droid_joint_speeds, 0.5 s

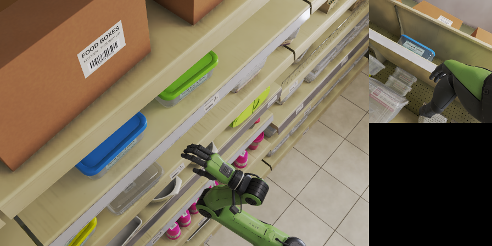R joints 98 23 117 -113 -3, 454 -337 401, 83 -36 -43, 40 -17 90, 74, tips 15 2 124, 21 91 126, 4 91 125, -12 92 122. Torso joints 425. Camera 411 221 1579, 6 -51 -86, -99 -10 -1

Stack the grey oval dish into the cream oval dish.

[0.01, 0.00, -0.01, 0.00, 0.00, 0.23, 0.000, 0.000, 0.000, 0.000, 0.000, 0.000, 0.000, 0.000, 0.000, 0.000, 0.000, 0.000, -0.100]
